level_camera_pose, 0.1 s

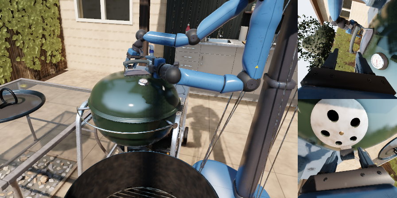R -114 380 1361, -33 93 15, -73 -15 -67, 62. L 7 274 1050, -50 0 87, 0 100 0, 54. Camera 1392, 2 42 91, 100 -4 0
R471595590467593515427485433062 L502568512450500587500600500054

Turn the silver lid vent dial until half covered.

R472595590467593515427485433035
